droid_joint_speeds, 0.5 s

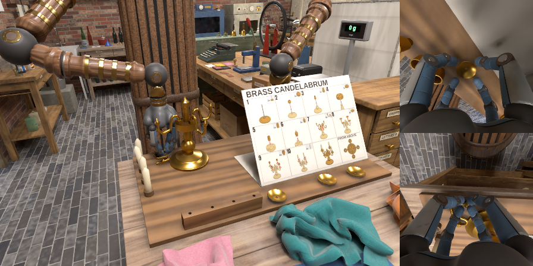R joints 52 58 -128 119 43 -78 35, 416 -122 35, 1 -1 -100, 67 74 0, 16, tips 0 -20 179, 17 0 180, 0 16 180, -21 0 181. L joints 60 79 -134 111 59 -55 -106, 492 316 38, 0 0 -100, 99 13 0, 64, tips 0 41 179, 42 0 179, 0 -42 179, -41 0 179. Torso joints 562. Base. Camera 1278 -249 515, -86 27 -44, 32 95 -4

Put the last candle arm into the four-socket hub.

[-0.01, 0.02, -0.01, 0.01, 0.00, 0.01, 0.02, 0.91, 0.000, 0.000, 0.000, 0.004, 0.000, -0.001, 0.000, 0.008, -0.002, 0.011, 0.000, -0.001, 0.00, 0.00, 0.00, 0.00, 0.00, 0.00, 0.00, 0.67, 0.000, 0.000, 0.000, 0.000, 0.000, 0.000, 0.000, 0.000, 0.000, 0.000, 0.000, 0.000, -0.001, 0.000, 0.000, 0.000]
